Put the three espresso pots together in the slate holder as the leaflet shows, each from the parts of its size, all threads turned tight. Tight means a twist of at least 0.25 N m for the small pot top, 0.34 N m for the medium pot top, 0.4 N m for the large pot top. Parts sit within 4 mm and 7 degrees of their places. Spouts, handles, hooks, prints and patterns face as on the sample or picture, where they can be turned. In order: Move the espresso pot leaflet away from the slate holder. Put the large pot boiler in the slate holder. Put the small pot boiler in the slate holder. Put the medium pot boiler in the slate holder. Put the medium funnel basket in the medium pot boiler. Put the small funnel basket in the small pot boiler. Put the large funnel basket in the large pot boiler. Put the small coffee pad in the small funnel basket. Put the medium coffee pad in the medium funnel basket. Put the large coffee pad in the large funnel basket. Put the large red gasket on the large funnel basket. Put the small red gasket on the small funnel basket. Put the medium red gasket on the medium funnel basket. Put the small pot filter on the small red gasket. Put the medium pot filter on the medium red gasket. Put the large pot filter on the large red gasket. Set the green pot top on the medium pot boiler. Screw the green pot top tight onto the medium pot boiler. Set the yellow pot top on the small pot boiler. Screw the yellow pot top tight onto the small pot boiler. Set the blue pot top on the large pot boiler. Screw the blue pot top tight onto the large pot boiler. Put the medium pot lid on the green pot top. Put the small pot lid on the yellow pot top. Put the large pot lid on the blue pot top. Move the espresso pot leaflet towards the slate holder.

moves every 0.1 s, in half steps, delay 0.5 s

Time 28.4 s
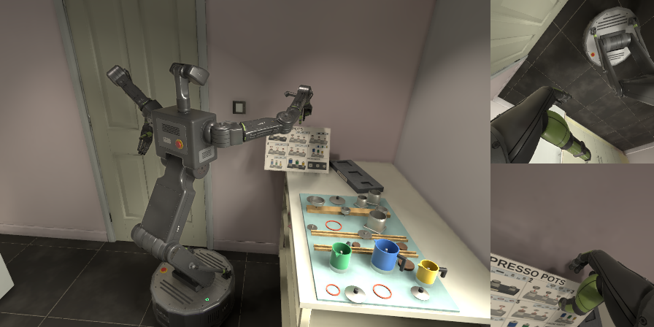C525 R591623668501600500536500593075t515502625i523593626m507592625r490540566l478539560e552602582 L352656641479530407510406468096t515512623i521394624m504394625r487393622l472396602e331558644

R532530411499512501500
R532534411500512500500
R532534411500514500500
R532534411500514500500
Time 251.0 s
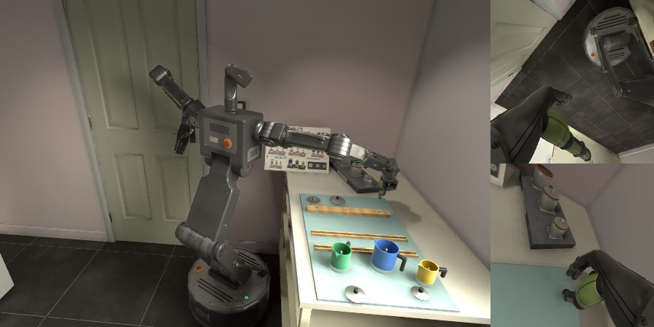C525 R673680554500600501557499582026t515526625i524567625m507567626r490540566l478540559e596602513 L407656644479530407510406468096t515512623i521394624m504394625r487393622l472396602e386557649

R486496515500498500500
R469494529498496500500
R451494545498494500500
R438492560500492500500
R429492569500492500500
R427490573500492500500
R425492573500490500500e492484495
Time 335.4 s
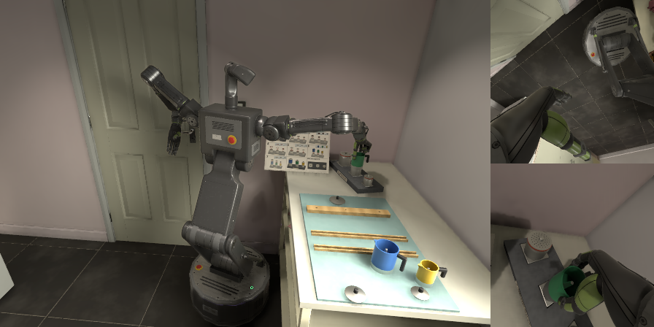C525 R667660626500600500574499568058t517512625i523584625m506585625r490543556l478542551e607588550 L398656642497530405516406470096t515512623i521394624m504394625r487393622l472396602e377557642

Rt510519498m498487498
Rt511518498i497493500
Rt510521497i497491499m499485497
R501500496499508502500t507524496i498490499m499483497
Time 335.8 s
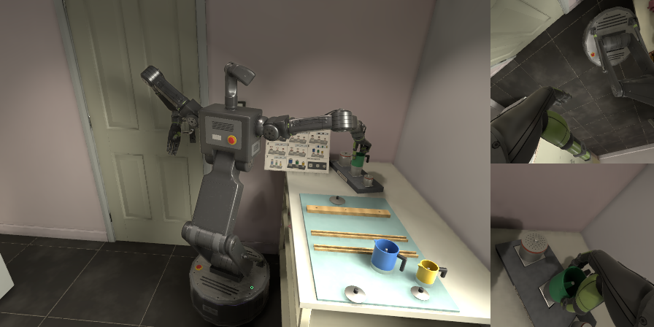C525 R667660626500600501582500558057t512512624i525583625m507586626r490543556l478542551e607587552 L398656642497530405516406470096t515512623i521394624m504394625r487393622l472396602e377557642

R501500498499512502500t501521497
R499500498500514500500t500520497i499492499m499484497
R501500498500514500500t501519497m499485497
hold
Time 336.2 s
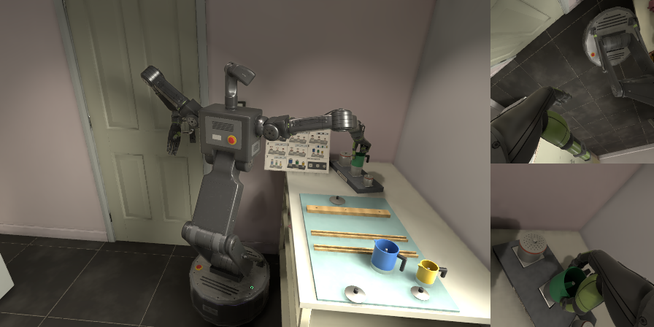C525 R667660627501600500582499557056t519513625i523582625m506586625r490543556l478542551e607587552 L398656642497530405516406470096t515512623i521394624m504394625r487393622l472396602e377557642

R501500496t504518498i499494500
Rt504517498i499495500m499486498
hold
R501500496498504501500t504518498
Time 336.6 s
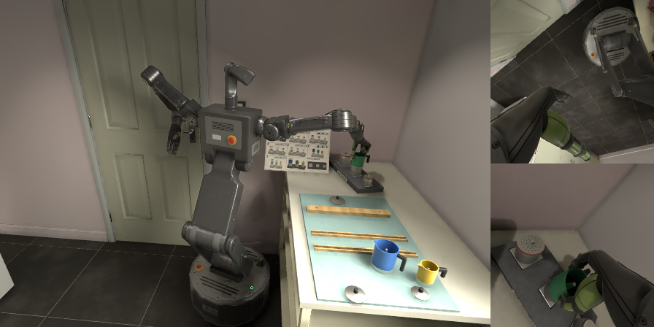C525 R666660627501600501586499551055t517513625i523581625m506586625r490543556l478542551e608587552 L398656642497530405516406470096t515512623i521394624m504394625r487393622l472396602e377557642

R501500498498508501500
R500500500498512499500
R500500500498514499500
R500500500499514502500
Rt507519497i499494499m499484497
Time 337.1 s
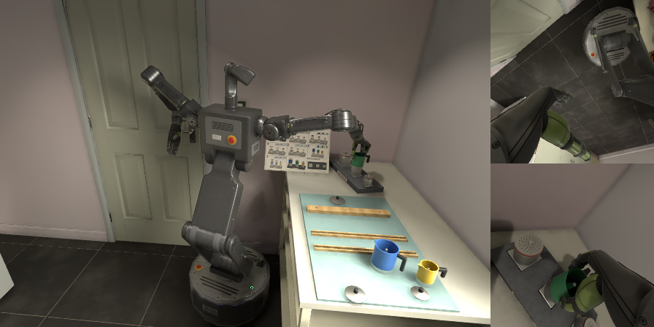C525 R667660627500600501587499550056t516513624i524581625m507586625r490543556l478542551e608588552 L398656642497530405516406470096t515512623i521394624m504394625r487393622l472396602e377557642

hold
Rt509519498i498494500m498484497
hold
hold
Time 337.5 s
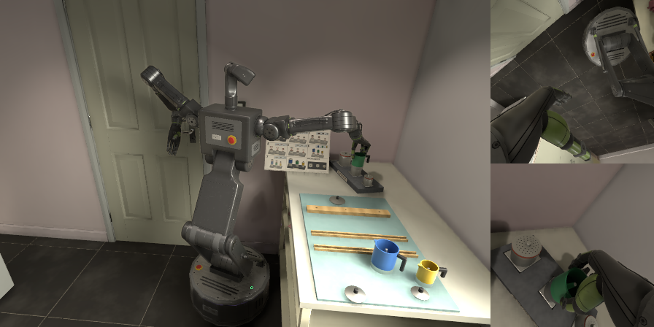C525 R667660627500600501590499543056t513513624i524581625m507586625r490543556l478542551e608589553 L398656642497530405516406470096t515512623i521394624m504394625r487393622l472396602e377557642

R499500498498508499500t510519497
R498500499498510499500
R498500499498512501500
R499500498499512502500t511519497
R499498498
Rt513519498m497484497
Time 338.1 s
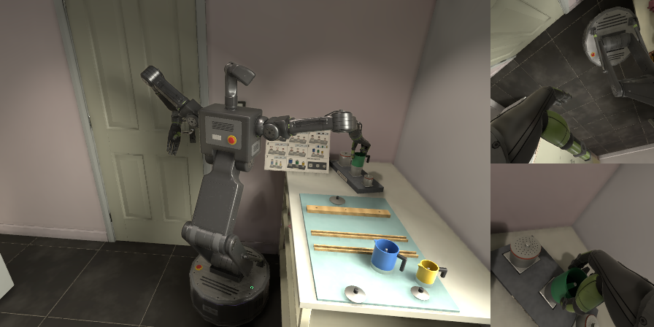C525 R667660628501600501591499542056t513513624i524581625m508586625r490543556l478542551e608589553 L398656642497530405516406470096t515512623i521394624m504394625r487393622l472396602e377557642

hold
hold
R500498492498498501500t507509500i499497500m498492499
R502498486498490501500t500500499i500499500m500499500
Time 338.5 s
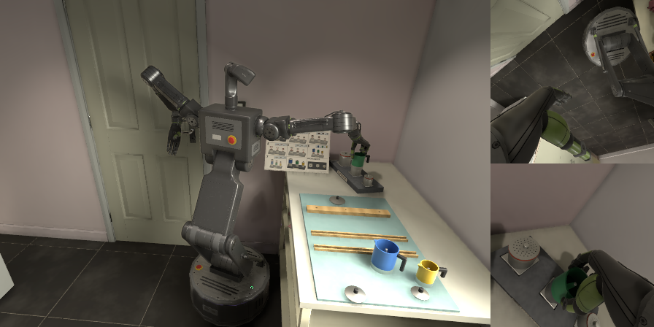C525 R666660628501600501592499539056t513513624i524581626m508587625r490543556l478542551e609590553 L398656642497530405516406470096t515512623i521394624m504394625r487393622l472396602e377557642

R502498484498486499500t499498500i500502500m500502500
R502500484498486499500t498496500i500504500m501504500
R503498490500492500500t498489500i500511500m500511500r500499502l500499501
R501498498500496500500t500486500i499514499m499512500r500500504l500498505
R499494502500494500500t501491500i499512499m499505500r500499504l500499504
R499488502500490500500i499504499m498500499r500498506l501498504
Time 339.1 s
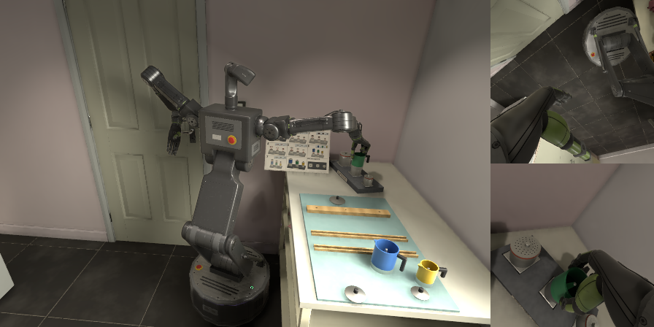C525 R667660627500600501589500545059t515511624i524582626m508587625r490543556l478542551e608587552 L398656642497530405516406470096t515512623i521394624m504394625r487393622l472396602e377557642

R499478502500482500500t501501500i500499500m499497500r500498505l501499504
R498470499500476500500i500497500r500499504l501499504
R498466499500478500500m500498500
R499468502500482500500r500500502
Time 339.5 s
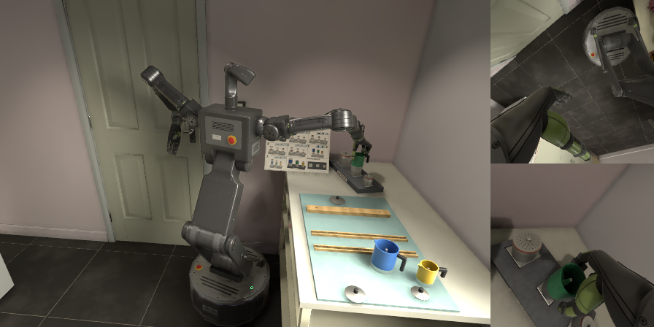C525 R667660625500600500586500551084t513499624i524595625m507599626r490542559l478540554e607587552 L398656641497530405516406470096t515512623i521394624m504394625r487393622l472396602e377557642

R498482501500488500500r500500501
hold
R500498500
hold
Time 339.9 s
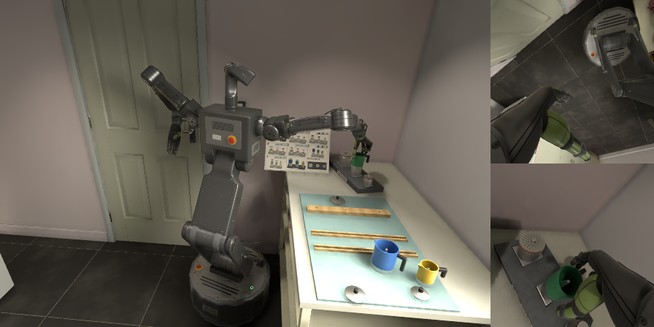C525 R667656625500600500578500563083t515498624i524596625m506596625r490540565l479539558e606586550 L398656642497530405516406470096t515512623i521394624m504394625r487393622l472396602e377557642

R499494502t500505500i500495500m500495500
R501480498500504500500t501511501i500493501r500500499
R500466492500508500500t500504500i500496500r500500501
R504468480500516500500i500499500
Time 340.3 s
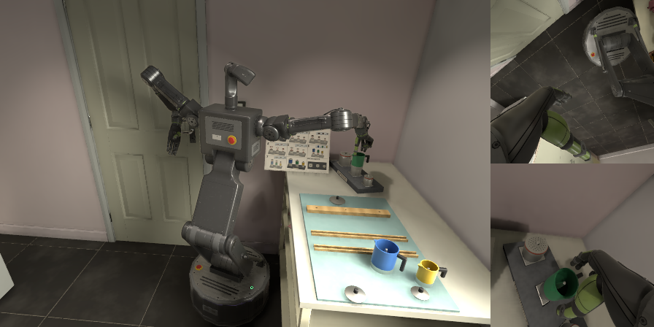C525 R667653625500600500573500568082t515498624i524595625m506595625r490540566l479539559e606586549 L398656641497530405516406470096t515512623i521394624m504394625r487393622l472396602e377557642

R509480469498528499500
R511492462498534499500
R512498458500536500500e484458504
R513498456500538500500r500500499
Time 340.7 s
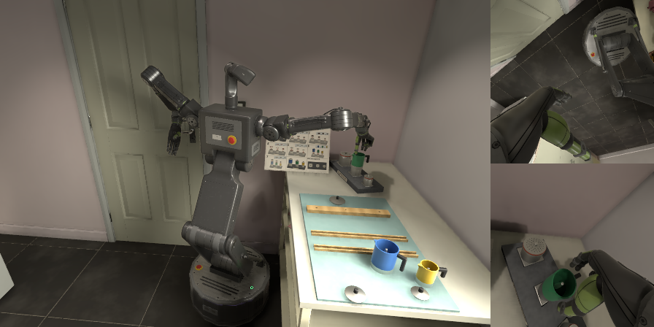C525 R667649624500600501575500566069t515506625i523590625m506591625r490540566l479539559e605584549 L398656642497530405516406470096t515512623i521394624m504394625r487393622l472396602e377557642

R513498456500538500500
R512500458499536502500
R515498456499536502500
R515498456498538499500
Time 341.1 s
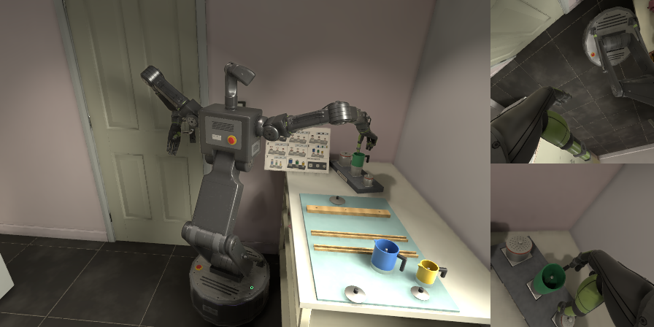C525 R670646616500600500589500546072t515504624i524590625m506590625r490540567l479539559e602576549 L398656641497530405516406470096t515512623i521394624m504394625r487393622l472396602e377557642

R513498456498538499500
R512500458500536500500
R514498458500536500500e498488514
R515498456498538499500
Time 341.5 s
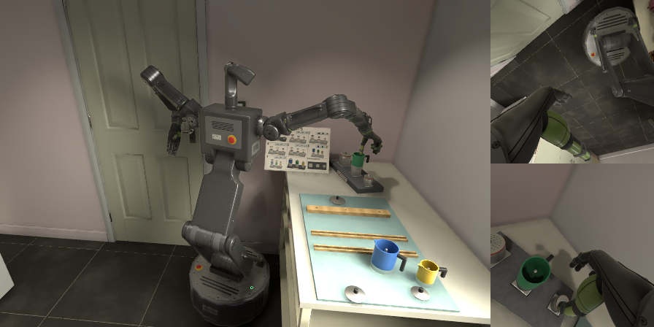C525 R673646606500600501598500520072t515504624i524590625m506590625r490540566l479539559e599570550 L398656641497530405516406470096t515512623i521394624m504394625r487393622l472396602e377557643

R513498456498538499500
R512498458500538500500
R512500458499536502500
R513500456499536502500
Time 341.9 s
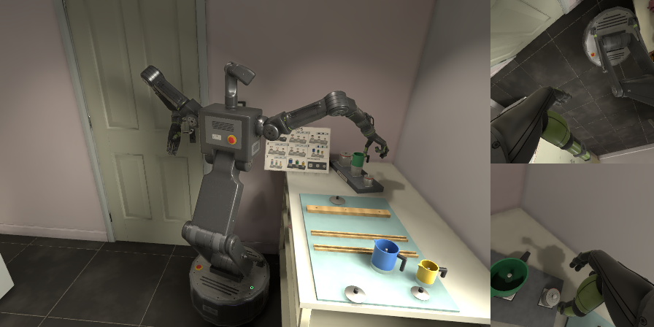C525 R676646596500600501600500491072t515504624i524590625m506590625r490540566l479539559e598567552 L398656641497530405516406470096t515512623i521394624m504394625r487393622l472396602e377557642

R513498456500538500500
R512498458498538499500
R514500458498536499500
R514500458500536500500
